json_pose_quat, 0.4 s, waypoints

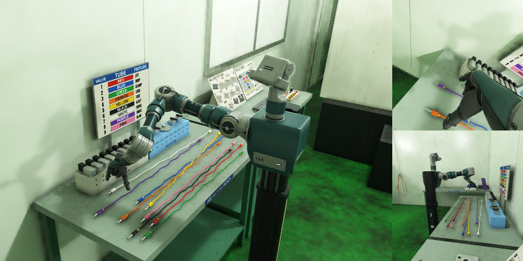R 401 -519 170, 12 0 -99, -6 -100 0, 72, tips 15 -12 123, 15 106 124, 6 44 75, -10 40 66, -21 39 60. Base. Camera 1305 349 979, -79 -44 -42, -50 86 4
{"arm": {"position": [0.401, -0.519, 0.170], "rotation": [0.000, -0.998, 0.031, -0.059], "gripper": 0.072, "thumb": [0.015, -0.012, 0.123], "index": [0.015, 0.106, 0.124], "middle": [0.006, 0.044, 0.075], "ring": [-0.010, 0.040, 0.066], "little": [-0.021, 0.039, 0.060]}, "base": [0.000, 0.000, 0.000]}

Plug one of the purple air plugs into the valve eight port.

{"arm": {"position": [0.396, -0.520, 0.171], "rotation": [-0.005, -0.997, 0.052, -0.049], "middle": [0.006, 0.043, 0.075], "ring": [-0.010, 0.041, 0.066], "little": [-0.020, 0.038, 0.060]}}
